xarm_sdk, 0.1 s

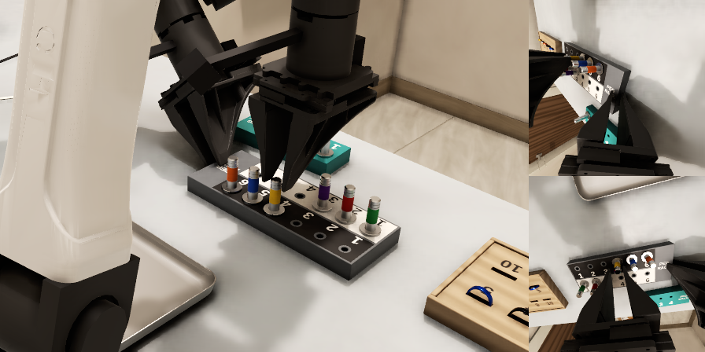R 350 -238 59, -1 -1 -100, 0 100 -1, 21. L 377 -133 22, -2 -69 -72, -3 72 -69, 15. Camera -74 -570 373, 67 55 -51, 66 -75 6
right.set_servo_cartesian([350.3, -238.3, 58.6, -179.7, -0.7, -179.8])
right.set_gripper_position(233)
left.set_servo_cartesian([376.6, -132.6, 21.7, -136.4, -1.8, -179.7])
left.set_gripper_position(165)

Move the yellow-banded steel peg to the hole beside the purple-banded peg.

right.set_servo_cartesian([349.8, -238.4, 49.8, -179.7, -0.5, -179.8])
left.set_servo_cartesian([376.5, -132.3, 21.7, -136.6, -1.8, -179.6])
left.set_gripper_position(152)
